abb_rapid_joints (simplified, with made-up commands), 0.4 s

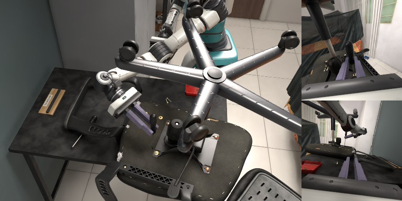R joints 14 23 -73 106 -34 3 -126, 294 187 847, 26 97 0, 97 -26 0, 18. L joints 59 26 36 38 -88 -100 85, 338 738 959, -71 60 -37, 65 76 0, 21. Torso joints 333. Base. Camera 383 1456 1845, -4 -70 -72, -100 3 2
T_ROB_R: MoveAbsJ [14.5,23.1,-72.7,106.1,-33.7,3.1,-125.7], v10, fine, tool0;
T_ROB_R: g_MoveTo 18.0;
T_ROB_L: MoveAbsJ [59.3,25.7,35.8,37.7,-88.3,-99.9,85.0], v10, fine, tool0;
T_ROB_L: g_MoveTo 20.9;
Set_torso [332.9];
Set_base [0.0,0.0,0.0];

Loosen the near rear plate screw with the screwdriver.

T_ROB_L: MoveAbsJ [58.5,26.0,36.2,39.3,-87.9,-99.4,84.0], v20, fine, tool0;
T_ROB_L: g_MoveTo 0.0;
Set_base [0.1,0.0,0.0];
